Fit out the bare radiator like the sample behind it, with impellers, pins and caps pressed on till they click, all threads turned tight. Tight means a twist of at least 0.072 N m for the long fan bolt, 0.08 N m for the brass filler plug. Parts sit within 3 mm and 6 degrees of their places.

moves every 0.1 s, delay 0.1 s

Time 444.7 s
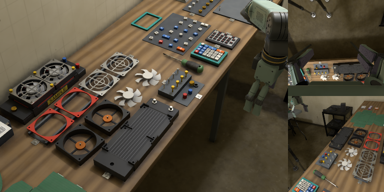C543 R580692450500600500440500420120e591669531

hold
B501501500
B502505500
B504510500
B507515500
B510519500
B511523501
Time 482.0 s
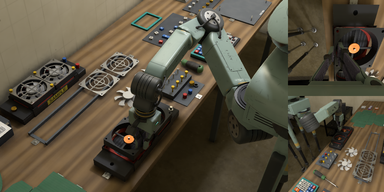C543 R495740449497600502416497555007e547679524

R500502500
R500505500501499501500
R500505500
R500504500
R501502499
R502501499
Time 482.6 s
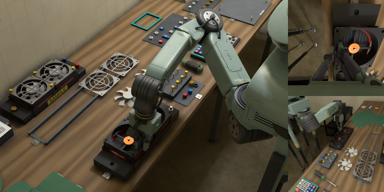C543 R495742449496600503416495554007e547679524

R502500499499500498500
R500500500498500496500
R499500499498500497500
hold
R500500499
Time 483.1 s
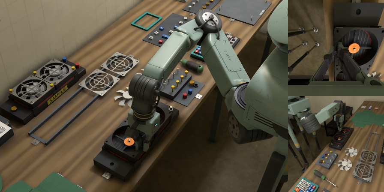C543 R495743449500600500416500554007e546680524

R500502499
R500502500
R500502501500500500510
R500501501500500500508
hold
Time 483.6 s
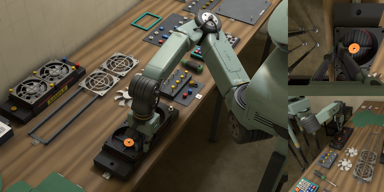C543 R495743449500600500416500554009e546681524

hold
hold
hold
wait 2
R500491500
R500484502500500500534
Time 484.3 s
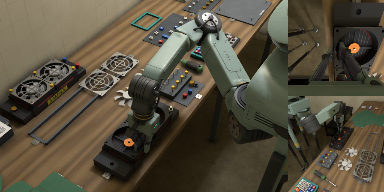C543 R495742449500600500416500554016e546680524

R498485512
R495490525
R492495539
R490498549
R489500555
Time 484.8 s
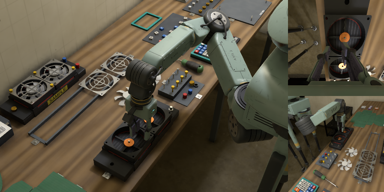C543 R492737464500600500416500554043e556683528

R489500557
R489500556
R489500555
R489500555
R489500555
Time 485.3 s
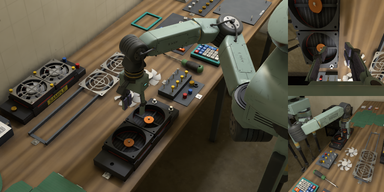C543 R487737493500600499416500554050e568689531

R488500556
R489502554
R490509547
R492516538
R495521522
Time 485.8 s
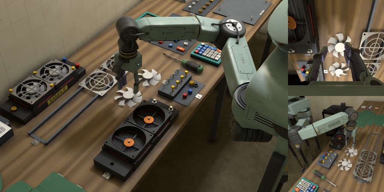C543 R482740518500600499416500554050e570692532

R497522509
R499516502
R499508499
hold
hold
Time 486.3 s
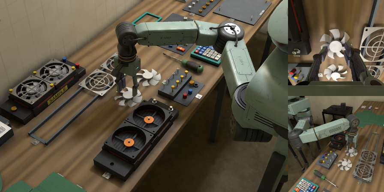C543 R481748522500600500416500554050e570697533

hold
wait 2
R501504500
R501508500
R501509500
R500507499
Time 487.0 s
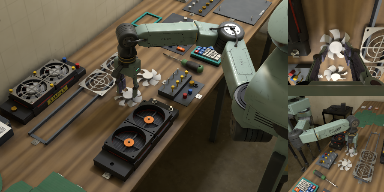C543 R481750522500600500416500554050e570698533

R500505499
hold
hold
R500500500500500500481
hold
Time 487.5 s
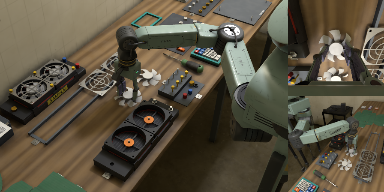C543 R481751521500600500416500554050e570699533

hold
hold
hold
hold
hold
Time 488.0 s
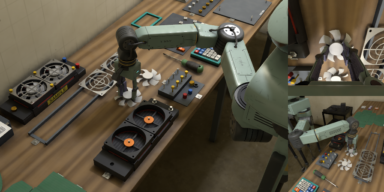C543 R481751521500600500416500554041e570699533

hold
hold
hold
R500494500
R500486500
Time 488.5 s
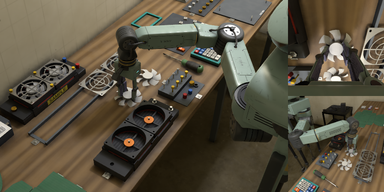C543 R481751521500600500416500554040e570698533

R500478500
R500473498
R500469487
R501469474
R502479461
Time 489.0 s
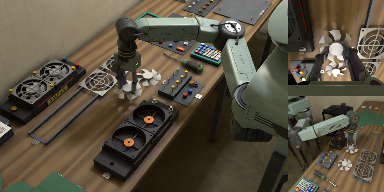C543 R481738518500600500416499554040e569691532

R502493453
R502500449
R502501448
R502500447
R502500448
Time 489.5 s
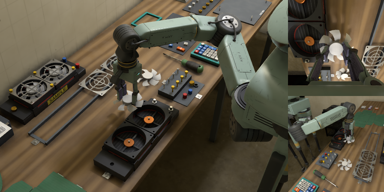C543 R482735492500600501416499554040e562686530

R502500449
R502500448
R502500451
R502500454
R502500463e476496491
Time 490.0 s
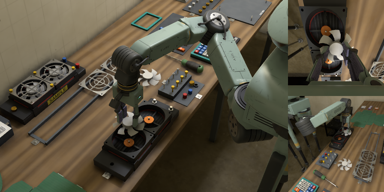C543 R483735466500600501416499554040e549681525

R501500475
R500502486
R500503496
R500502500
hold
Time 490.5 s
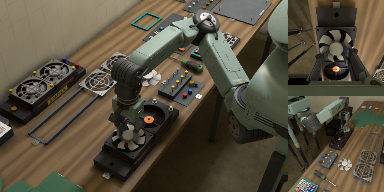C543 R484735457500600500416500554040e544681523

hold
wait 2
R500503500
R500507500
R500509500
R500508500
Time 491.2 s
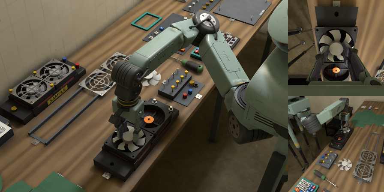C543 R484737457500600500416500554040e544681523

R500507500
R500506500
R500507500
R500508500
R500510500
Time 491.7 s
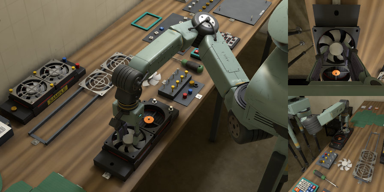C543 R484740457500600500416499554040e544683524

R500513500
R500515500
R500517500
hold
R500515500
R500509500
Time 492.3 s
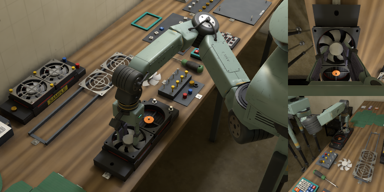C543 R484741457500600500416499554040e543683524

R500503500
R500502500
hold
hold
R500501500500500500510
R500500500
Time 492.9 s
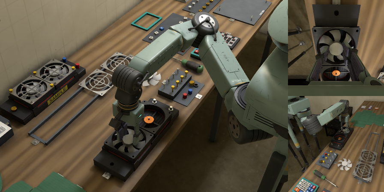C543 R484741457500600500416499554040e544683524

R500496500
R500492502
R502492510
R504494521
R506496536
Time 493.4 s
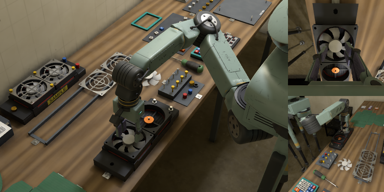C543 R484738461500600500416499554050e548682525

R508498548
R509500553
R509500555
R509500556
R510500555
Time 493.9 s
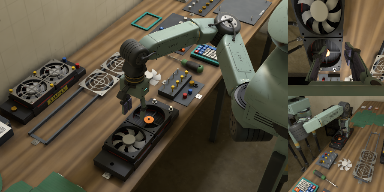C543 R488737485499600500416500554050e564687530

R510501556
R510501556
R510500556e525497498
R509500555e522490496
R509499554e517494497
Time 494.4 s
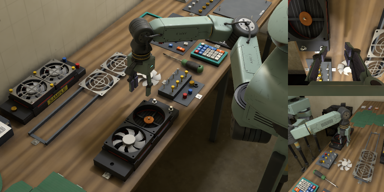C543 R494737517500600500416500554050e583690531

R509500554
R510500556
R509502554
R508508547
R506516536
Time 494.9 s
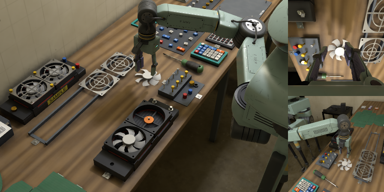C543 R499738545500600499416500554050e587692531

R503522521
R500523509
R499516502
R500508500
hold
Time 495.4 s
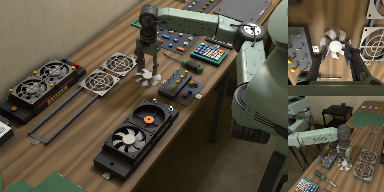C543 R500747551500600500416500554051e588696532

hold
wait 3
R500504500
R500508499
R500510499
R500508500
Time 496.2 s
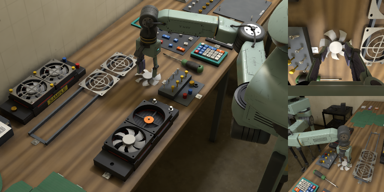C543 R500749551499600500416499554050e588698532

R500505500
hold
R500501500
R500500500500500500480
hold
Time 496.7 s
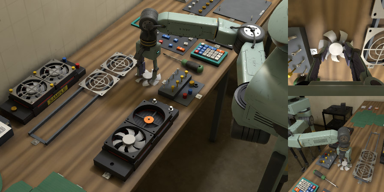C543 R500751551500600500416499554050e588699532

hold
hold
hold
hold
hold
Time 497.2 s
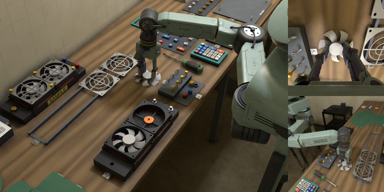C543 R500751551500600500416500554041e588699532

hold
hold
hold
R500494500
R500486500
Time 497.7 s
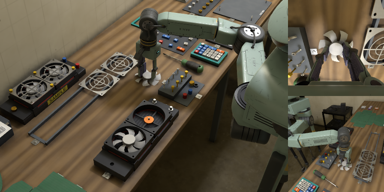C543 R500751551500600500416500554041e588698532

R500477500
R500472497
R500469486
R500470472
R500480458
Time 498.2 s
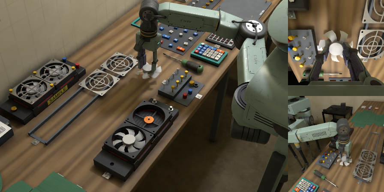C543 R500738547499600501416499554041e588693531

R500493450
R500500446499500499500
R500501446
R500501446
R500501445
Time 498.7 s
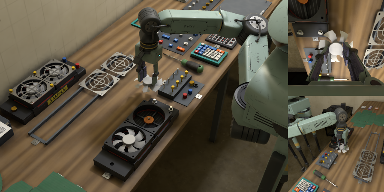C543 R500735517500600501416500554041e588687530

R500500445
R500500445
R500500448
R500500451
R500500461
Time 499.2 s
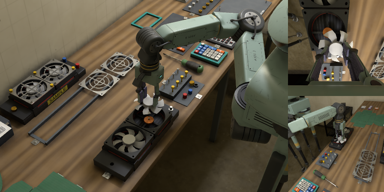C543 R500735490500600501416500554041e581682529

R500501472
R500502485
R499503494
hold
hold
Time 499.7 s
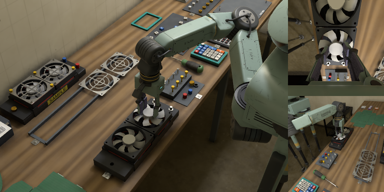C543 R500735482500600500416500554041e577680529

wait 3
R501504501
R501507501
R500509501
R500508501
R500507500
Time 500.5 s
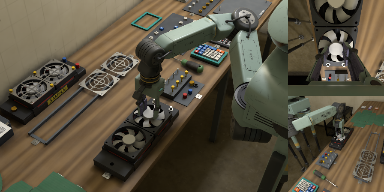C543 R500738483500600500416500554041e577682529

R500506500
R500507500
R500508500
R500510500
R500513500
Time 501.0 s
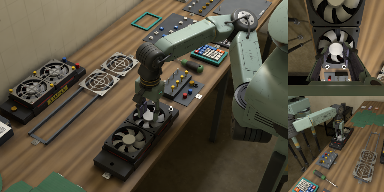C543 R500740483500600500416500554041e577683530

R500515500
R500517500
R500517501
R500515501
R500509501
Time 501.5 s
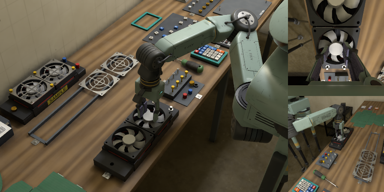C543 R500741482500600500416500554041e577683530

R500503501
R500502501
hold
hold
R500501500500500500510
R500500500500500500509
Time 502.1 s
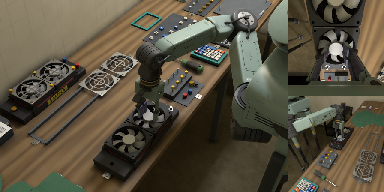C543 R500741482500600500416499554041e577683530

R500496501
R500492502500501500508
R499492508500506500500
R497493516500512500500
R495496529500521500500
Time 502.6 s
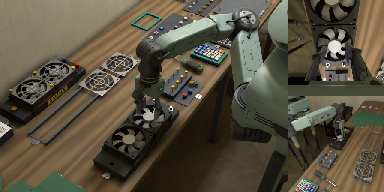C543 R500738486500600500421499561054e579681529

R494498540500530500500
R492500549500537500500
R491500554500541500500
R491500555500541500500e505501500
R491500556500541500500e500511504
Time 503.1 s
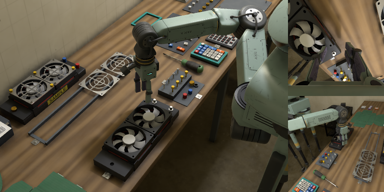C543 R496737511500600500474500597054e584679528

R491501557501542500500e497510504
R491501557501543500500
R491500555501542500500
R490500555501542501500
R490500556501542501500
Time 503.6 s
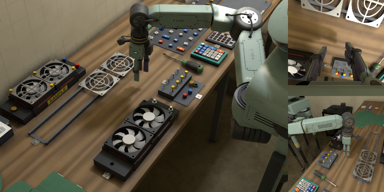C543 R491737541500600499549501587054e580681529

R490500555501541500500
R490499555501542500500
R491501552501539500500
R492508544501533500500
R493517533501525500500
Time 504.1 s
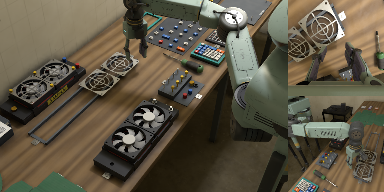C543 R487738568500600499594500534054e568683529

R496522518502514500500
R498523508501506500500
R499517502
R499508500
R499503499501500500500
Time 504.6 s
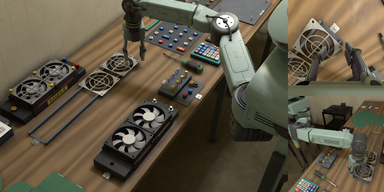C543 R486747573500600500598500521054e565687530

hold
hold
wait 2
R500504500
R500508500
R501509500
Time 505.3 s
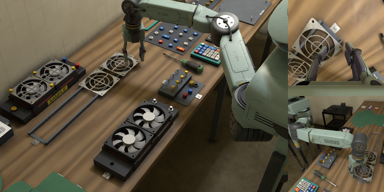C543 R486749573500600500598500521054e565688531

R500507500
R500504500
R500502499
hold
R500500500500500501478
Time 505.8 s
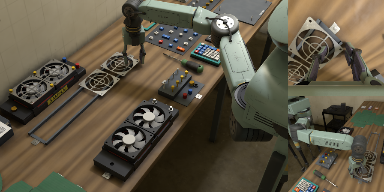C543 R486751573500600500598500521054e566689531

hold
R499500500500500500500
hold
hold
hold
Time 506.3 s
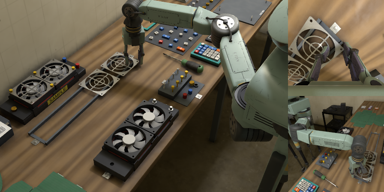C543 R485751573500600500598500521043e566689531

hold
hold
hold
hold
hold
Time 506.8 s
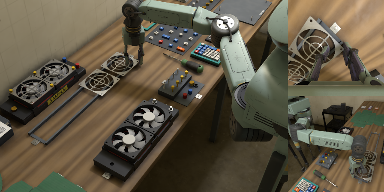C543 R485751573500600500598500521042e566689531

hold
R500498500
R500493500
R500484499
R501476497
R502471485
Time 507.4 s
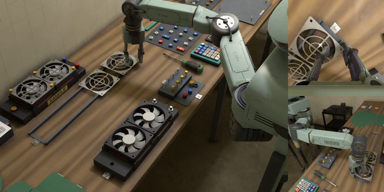C543 R485747573500600500598500521042e566686530

R503472471
R505481458
R506492450
R506500447e521502501
R506500446e518506502
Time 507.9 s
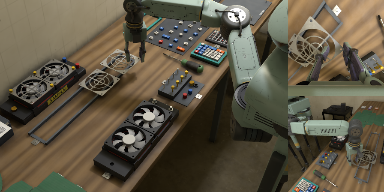C543 R488737554500600501598500521042e576679528

R506500446
R506500446e511502500
R506500446e507509503
R506501445
R505500445
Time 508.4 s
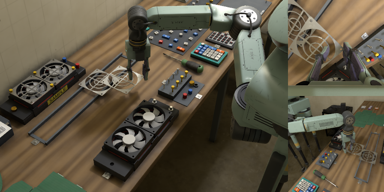C543 R491737525500600501598500521042e581680529

R505499446
R506500445e494503501
R506500446e490512505
R505500447
R505500446
